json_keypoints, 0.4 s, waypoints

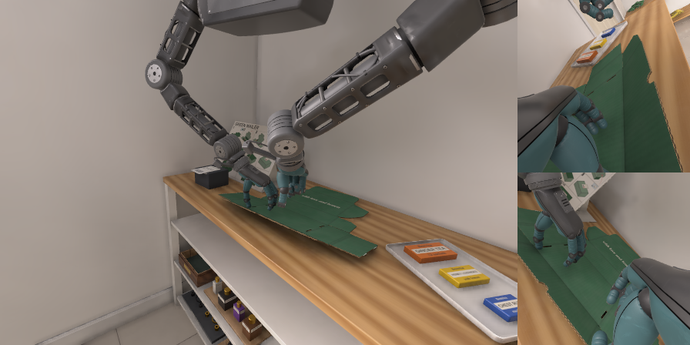R -80 -145 922, 2 1 -100, 97 23 2, 24, tips 17 20 106, 17 74 107, 6 44 74, -10 40 66. L 24 17 834, 5 -9 -99, -25 96 -10, 62, tips 14 -8 125, 21 -86 125, 4 -86 125, -12 -86 122. Base. Camera -619 -440 1185, 78 56 -29, 59 -81 3
{"right": {"points": [-82.4, -146.8, 1042.3, -101.0, -150.5, 921.8, -58.5, -140.3, 922.9], "thumb": [16.9, 19.9, 106.2], "index": [16.7, 73.7, 107.4], "middle": [6.0, 43.6, 74.2], "ring": [-9.7, 40.4, 66.1]}, "left": {"points": [18.3, 27.6, 953.0, 13.8, 56.2, 829.4, 34.7, -23.1, 837.8], "thumb": [14.4, -8.4, 124.6], "index": [21.1, -85.7, 125.4], "middle": [4.2, -86.0, 125.3], "ring": [-12.4, -86.0, 121.6]}, "base": [0.0, 0.0, 0.000]}

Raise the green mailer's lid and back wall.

{"right": {"points": [-82.6, -147.2, 1041.5, -100.4, -151.0, 920.9, -58.0, -140.8, 922.2], "thumb": [17.6, 20.5, 105.5], "index": [16.7, 73.8, 107.5], "middle": [6.0, 43.6, 74.3], "ring": [-10.0, 40.5, 65.7]}, "left": {"points": [-28.7, 38.6, 956.6, -36.8, 52.1, 830.7, 11.1, -12.6, 847.6], "thumb": [14.7, -8.9, 124.2], "index": [21.2, -85.8, 125.5], "middle": [4.2, -86.2, 125.3], "ring": [-12.4, -85.9, 121.6]}, "base": [-0.1, 0.1, 0.000]}
